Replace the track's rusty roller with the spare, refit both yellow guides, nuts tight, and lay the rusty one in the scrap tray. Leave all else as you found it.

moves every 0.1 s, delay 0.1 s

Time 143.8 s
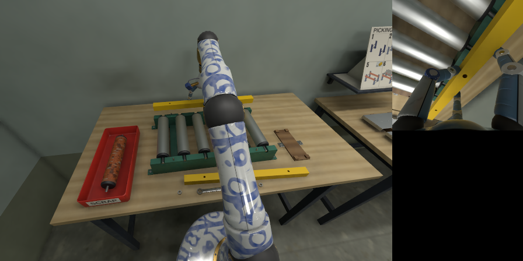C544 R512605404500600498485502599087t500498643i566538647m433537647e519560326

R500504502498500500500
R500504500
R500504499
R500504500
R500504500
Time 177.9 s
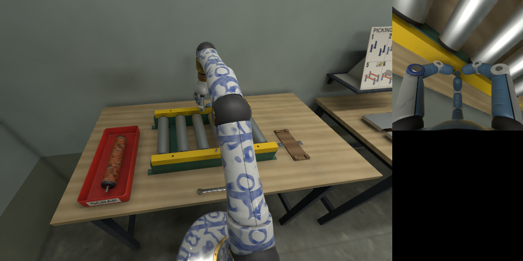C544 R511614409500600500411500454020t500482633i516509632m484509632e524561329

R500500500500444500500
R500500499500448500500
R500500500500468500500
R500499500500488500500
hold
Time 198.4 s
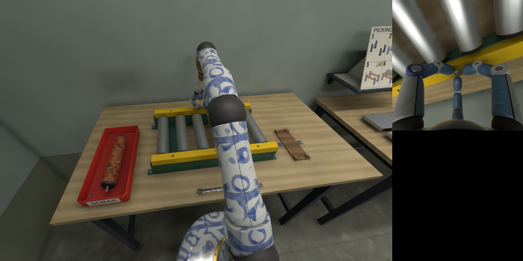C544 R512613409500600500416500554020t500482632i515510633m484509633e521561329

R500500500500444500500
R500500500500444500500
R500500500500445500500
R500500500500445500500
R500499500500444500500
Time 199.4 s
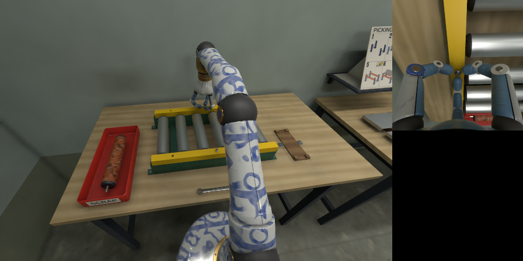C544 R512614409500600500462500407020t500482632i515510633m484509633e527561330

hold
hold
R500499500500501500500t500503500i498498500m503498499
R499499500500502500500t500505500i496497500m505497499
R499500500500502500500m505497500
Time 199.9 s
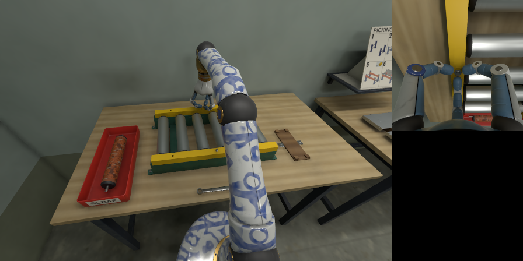C544 R512613409500600500461500408016t500485632i514508633m486508632e527561330

R500500499500504500500t500504500i496497500m504498500
R501500500500515500500t500504500i496497500m504498500
R500500500500527500500t500499500i496498500m504498500e493500499
R500500500500540500500t500501499i497499498m503498498
R500501500500551500500t500503497i495498495m504497496
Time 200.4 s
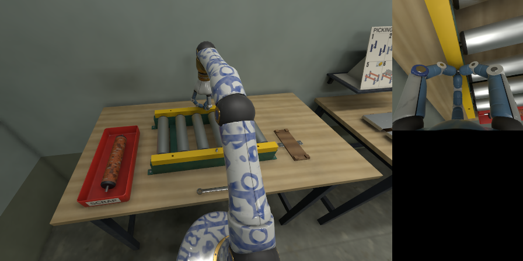C544 R512613409500600500429500429009t500487633i511505634m490506633e525561329

R501501500500555500500i495498496
R500501500500555500500
R500500500500556500500m504498497
R500500500500556499500t500503499
R500500500500556499500
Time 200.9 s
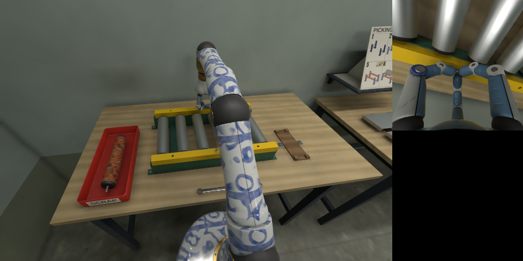C544 R512614409500600500403500525008t500488632i510506632m490506632e522561329

R500501500500556500500
R500501500500555500500t500504497i495496496m506497496
R500501500500555500500
R500501500500556500500t500505497i494495495m507496495
R500500500500556500500
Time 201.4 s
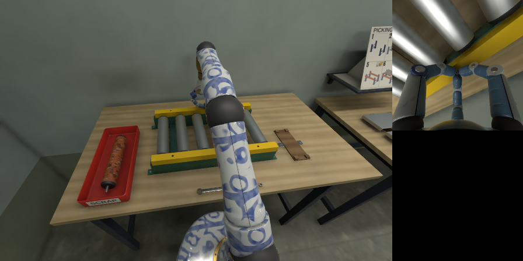C544 R512614409500600500474500596008t500488632i510506632m490505632e519562329

R500500500500556500500t500506496i493494494m509495494
R500501500500556500500
R500501500500555499500t500507496i492494494m510495493
R499500500500555499500t500508495i491493493m511495492
R499500500501556500500e490501498
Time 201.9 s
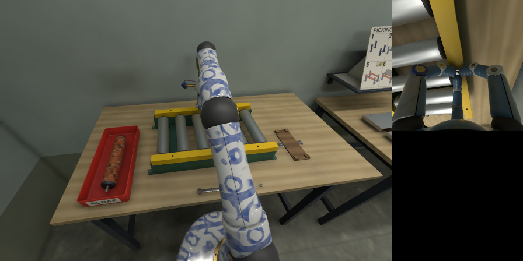C544 R512614409500600500570500571008t500488632i510506632m490505632e516563329

R500500500501556500500t500508495i490492492m512494491
R500501500500555499500t500509494i489492491m513493490
R500501500500551499500
R499500500500533500500t500510494i488491490m514492489
Rt500510493i487490489m515492488
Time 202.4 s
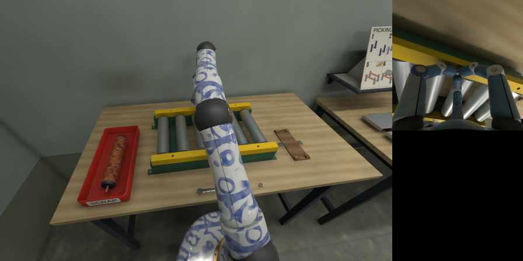C544 R512614409500600500599500489008t500488632i510507632m490506632e513564329

hold
Rt500511492i486489487m516491486
Rt500509494i489491491m513493490
Rt500503498i496497497m505497497
Rt500499500i501500500m499500500
R500501500t500498500i501501500m499501500
Rt500497500i502501500m498501500
Rt500497500i503502500m497502500
R500500500t500495500i506503500m494503500
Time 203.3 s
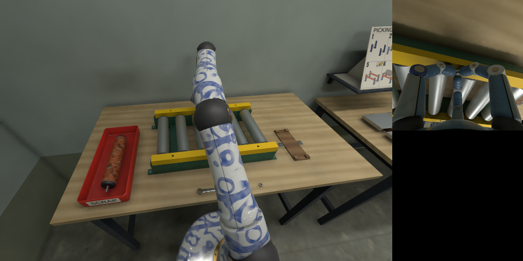C544 R512614409500600500599500488012t500486632i511508632m488507632e513564329

Rt500495500
hold
Rt500498501m499501501
R500499500
R500493500
R501487498i500499501
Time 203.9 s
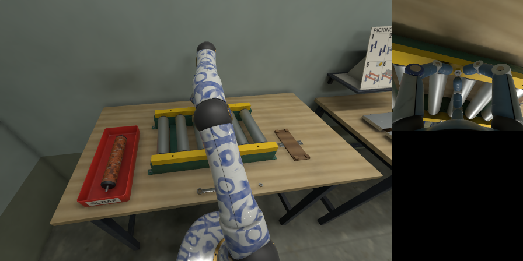C544 R512613409500600500599500488023t500481633i516510632m483510633e513564329

R505484492500495500500
R510484483500490500500
R517489471500483500500
R523495460500476500500
R526499454500472500500
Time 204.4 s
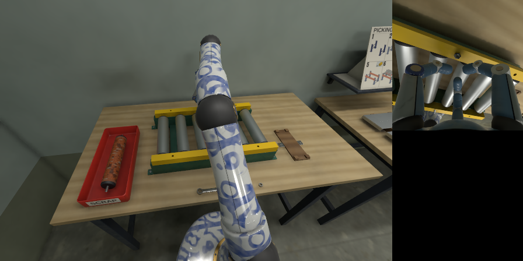C544 R517607399500600500600500507023t500481633i517509633m483510633e515551316

R527501453500472499500
R526501453499472499500
R526500454499472500500
R526500454499472500500
R527500453499472499500
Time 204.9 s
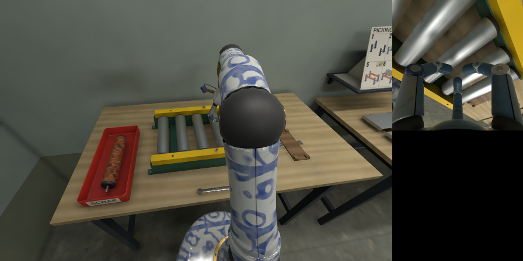C544 R531608374499600501583500556022t500481633i516509633m483510633e527536291

R527500453499472499500
R527500454499472500500
R527500454499472500500
R527500454499472499500
R527500454499472499500e529503457
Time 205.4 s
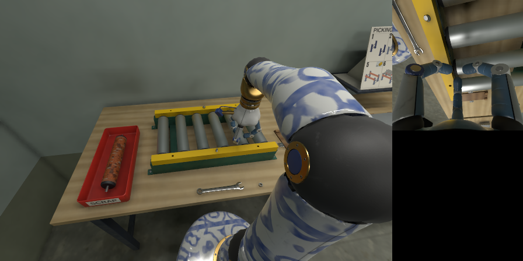C544 R546608349499600501543499590022t500481633i516509633m483510633e542533266

R527500455499472500500e531507456
R527501455499472500500e531511456
R525504456498474499500e528515458
R519519466498481499500
R512536479499488499500
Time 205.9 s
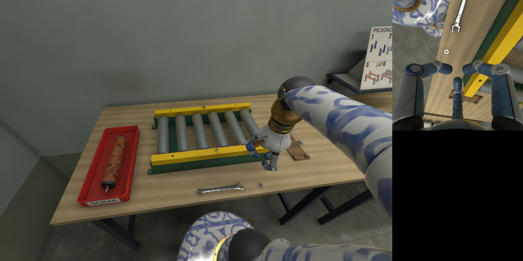C544 R560610326500600501494499600022t500481633i516509633m483510633e557539244

R506543491499494500500
R502541497
R500532500
R500522500
R501511500
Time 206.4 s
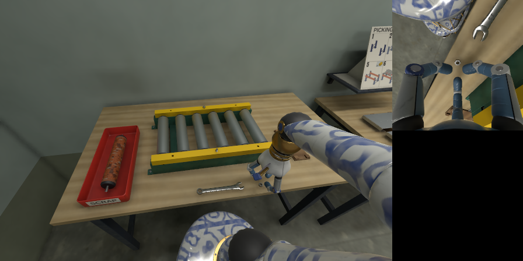C544 R562631322499600500486500599022t500481633i516509633m483510633e556537247

R500504500
hold
R500499500
hold
R500502500
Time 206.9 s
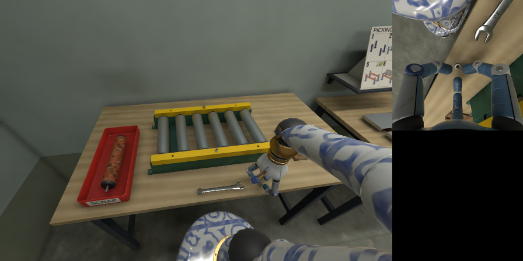C544 R562632322500600500486500599022t500481633i516509633m483510633e556537248

R499504500500501500500
R499505500500502499500
R500505500500502499500
R500505500500502500500
R500505500
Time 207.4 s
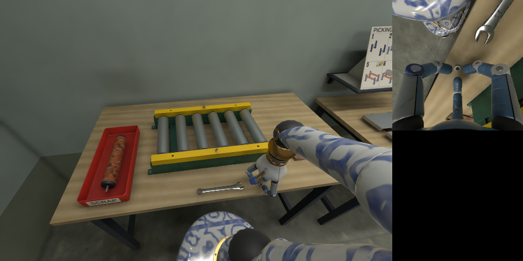C544 R562635322501600500488500599022t500481633i516509633m483510633e555537249

R500504500
R500504500
R500505500
R500505500
R500504500
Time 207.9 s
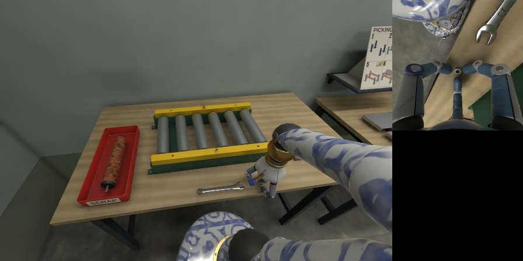C544 R562638322500600500489500599022t500481633i516509633m483510633e554536251

R500504500
R500504500
R500500500
Ri500501500
hold
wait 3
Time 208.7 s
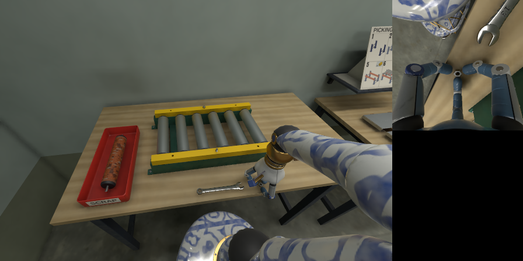C544 R562639322500600500489500599022t500481633i516510632m484510633e554536251

Rt500503500i498499500m502499500
Rt500505500i496497500m504497500
Rt500505500
Rt500505500i496497500m504497500
R500501500t500504500i496497500m504498500
Rt500504500i496498500m505498500
Rt500501498i498499498m503499498
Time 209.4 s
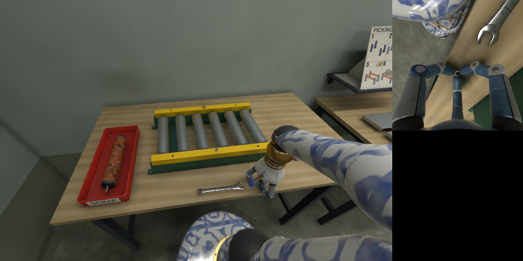C544 R562638322500600500489500599010t500488633i511506633m489506633e554536251

Rt500506495i491495493m509495493
Rt500510491i485492487m515492487
Rt500512491i484491486m516491486
Rt500511492i484491487
hold
hold
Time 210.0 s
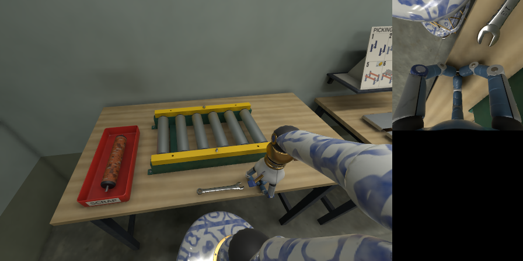C544 R562639322500600500489500599008t500488631i510506632m490506632e554536252

R500501500
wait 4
R500491500
R500481500
R500471500
R500464500
R500455500
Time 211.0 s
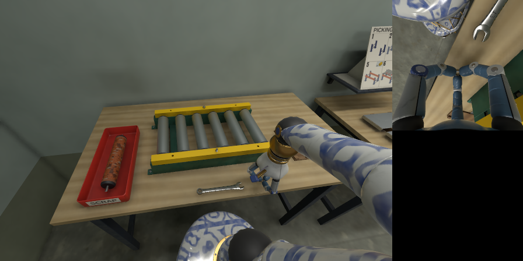C544 R562629322500600500489500599008t500488631i510506632m490506632e555537247

R499451501500498500500
R492457505499489500500
R485468509499477500500e511501506
R478482512499467501500
R474494513499460501500
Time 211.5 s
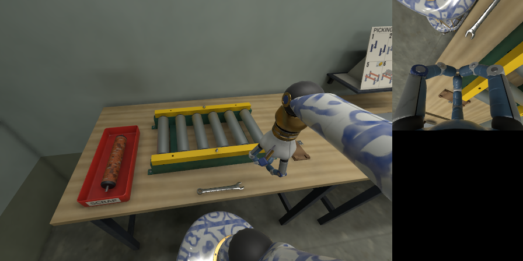C544 R556608325500600500460500592008t500488631i510506632m490506632e560540244

R472500515500458500500
R472500515500458500500
R473500515500458501500e507498522
R473500515500458501500e506498523
R473500515500458501500e503498523
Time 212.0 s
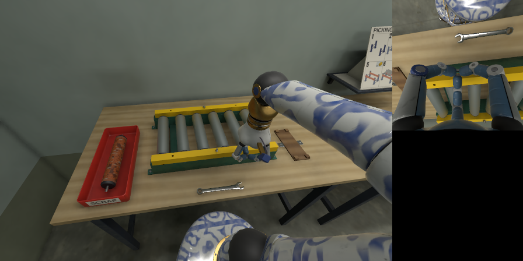C544 R541607333501600500406501535008t500488631i510506632m490506632e563538255

R472500515500458501500
R473500515500458501500
R473500514501458501500
R475500513501460501500
R477500512500465501500e493498518
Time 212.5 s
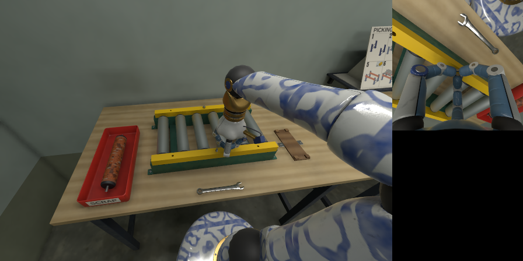C544 R526607341500600500409500459008t500488631i510506632m490506632e560536267

R483504509500475500500
R490506506501484500500
R496505502
R500502501500498501500
hold
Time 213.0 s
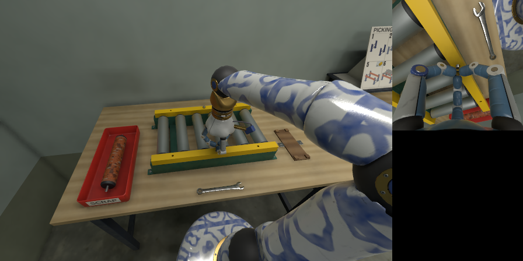C544 R521610343500600500423500436008t500488631i510506632m490506632e557536272

R500499500
R500500500
R500503500
R499505500
R499505500t500511493i484490486m516490486
R500504500
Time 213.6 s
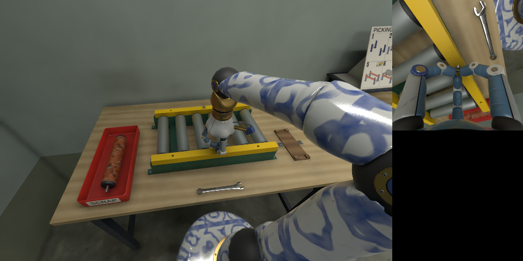C544 R521611343500600500423500436008t500488631i510506632m490506632e557535272

R501504500
R500504500
R500504500
R500503500
hold
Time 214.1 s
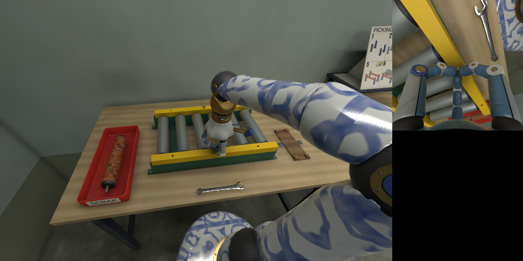C544 R521613343500600500423500436008t500488632i511506632m490505632e556535272

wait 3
R500501500
R500502500
hold
hold
R500502500500501500500
R500502500500502500500
R500502500500502500500
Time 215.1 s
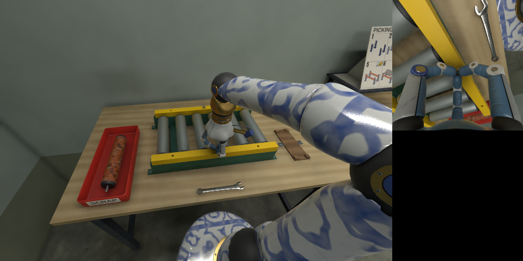C544 R521613343500600500423500436008t500488632i511506632m490505632e557535272

R499502500500503500500
R499502500500508500500
R500502500500515500500
R500502500500531500500
R500502500500547500500
